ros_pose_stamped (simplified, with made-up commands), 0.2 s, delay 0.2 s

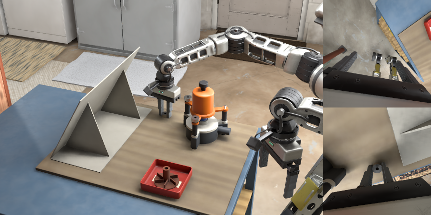R 499 -460 29, 0 0 -100, 62 -78 0, 25. L 434 213 233, 0 0 -100, 0 -100 0, 110. Base. Camera 949 946 963, -25 -81 -52, -95 30 -1
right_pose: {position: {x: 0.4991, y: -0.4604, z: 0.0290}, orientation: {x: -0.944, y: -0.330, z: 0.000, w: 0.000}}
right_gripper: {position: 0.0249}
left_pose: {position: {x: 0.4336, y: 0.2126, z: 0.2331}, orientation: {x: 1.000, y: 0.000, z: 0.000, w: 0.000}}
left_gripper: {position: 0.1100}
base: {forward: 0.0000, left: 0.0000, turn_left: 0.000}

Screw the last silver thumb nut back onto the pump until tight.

right_pose: {position: {x: 0.4886, y: -0.4577, z: 0.0590}, orientation: {x: -0.922, y: -0.388, z: 0.000, w: 0.000}}
right_gripper: {position: 0.0000}
base: {forward: 0.0001, left: 0.0000, turn_left: 0.000}
